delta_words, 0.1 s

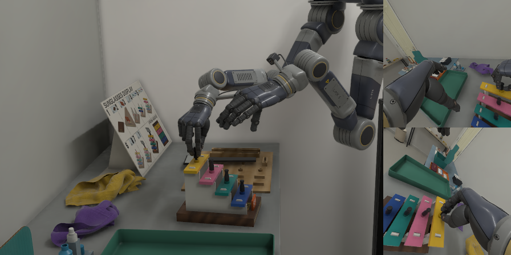R -6 452 1433, -12 97 -21, -41 -24 -88, 4, tips 15 34 124, 24 51 126, 6 55 125, -10 43 56, -22 42 50. L 103 338 1288, -48 87 10, 74 34 58, 96, tips 15 12 123, 21 -106 124, 4 -106 125, -13 -107 122, -28 -104 102. Base. Camera 1438, -1 26 97, 100 4 0

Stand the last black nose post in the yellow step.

R down 4 close 4t502509497i498494498m500495498r500500500l501499500 L right 0 B500500500
